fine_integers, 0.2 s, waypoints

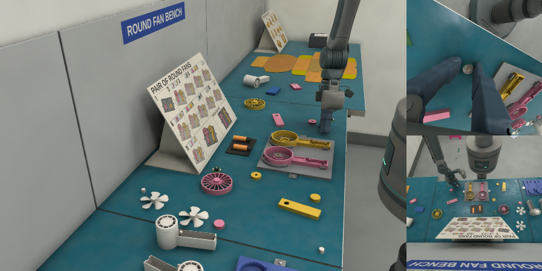R 371 -217 18, -6 24 -97, -25 94 25, 28. Base. Camera 203 977 594, 43 -77 -46, -88 -48 -3
37078,-21656,1825,4065,-30657,-3848,2812,0,0,0

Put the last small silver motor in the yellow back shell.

37132,-21642,1794,4066,-30659,-3852,1512,0,14,1
